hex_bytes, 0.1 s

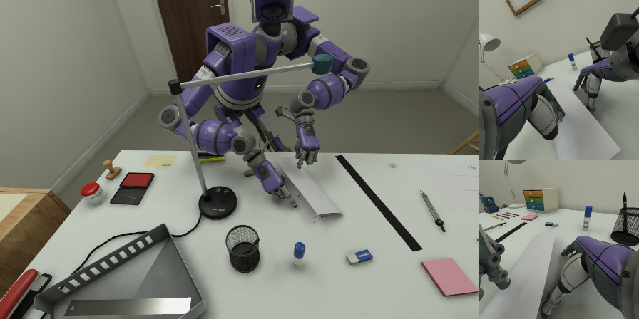R 116 592 494, 57 82 6, 15 -3 -99, 76, tips 16 -16 120, 15 106 124, 7 43 74, -10 40 66. L 166 543 565, -16 95 -25, -23 22 95, 0, tips 21 -44 80, 18 -46 124, 6 -44 74, -10 -40 66. Camera 602, -6 66 75, 100 8 0

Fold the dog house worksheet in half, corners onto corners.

80080080080080080035F8008008008008008008008008008008008007FD7FF7F8800800800FFF800800800800800800800800800800800800
